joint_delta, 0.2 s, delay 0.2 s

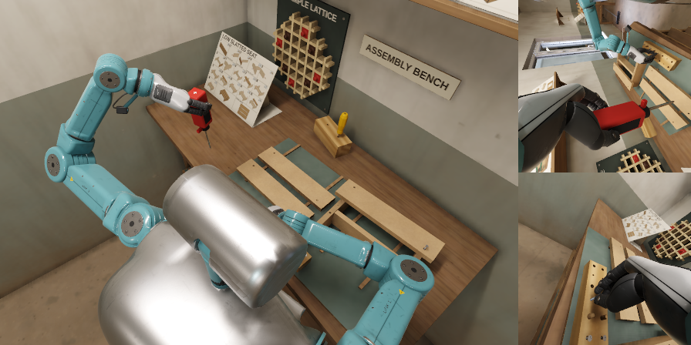R joints 81 12 -92 115 45 -69 55, 366 97 86, 0 0 -100, 59 81 0, 0, tips 15 38 124, 24 52 126, 6 52 125. L joints 125 95 -65 116 124 -77 -71, 373 377 451, 79 5 -62, -7 100 0, 36, tips 16 -21 124, 23 -72 126, 7 -71 125. Torso joints 312. Base. Camera -44 -172 959, 50 40 -77, 63 -78 0

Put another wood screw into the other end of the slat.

R533498517512538486504500t500503500i499498499m500499500 L502498502499500497502485t504464487i498520494m499518493 T499
